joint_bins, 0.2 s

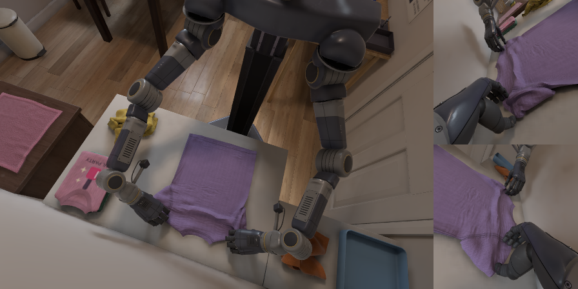R joints 21 65 -62 30 95 -72 -82, 634 -151 800, 1 6 -100, 21 98 6, 48, tips 15 13 124, 21 76 125, 4 76 125, -12 76 122, -28 79 110. L joints 33 59 -64 49 88 -68 -69, 608 171 799, 3 -6 -100, -34 94 -7, 44, tips 15 -18 124, 21 -76 125, 4 -76 125, -12 -77 122, -28 -79 110. Torso joints 547. Base. Camera 657 34 1615, -41 -9 -91, -37 92 7

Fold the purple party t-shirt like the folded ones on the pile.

135 130 128 139 126 123 135 195 128 122 128 128 132 128 128 131 128 128 132 128 129 129 128 134 131 129 137 127 122 134 169 128 131 128 128 124 128 128 124 128 128 124 128 128 124 128 128 128 128 128
